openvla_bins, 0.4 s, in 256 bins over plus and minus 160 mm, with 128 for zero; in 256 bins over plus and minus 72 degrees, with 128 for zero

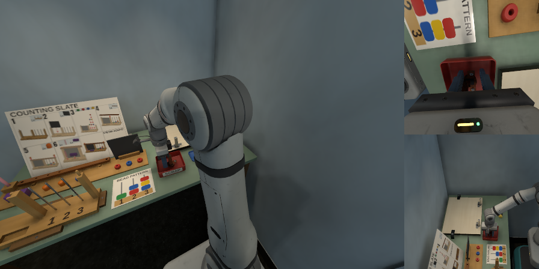R -182 133 650, 0 82 57, -39 -52 76, 38. Base. Camera 515, 0 -82 -58

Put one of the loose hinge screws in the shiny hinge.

128 134 133 128 128 128 87 128 128 128
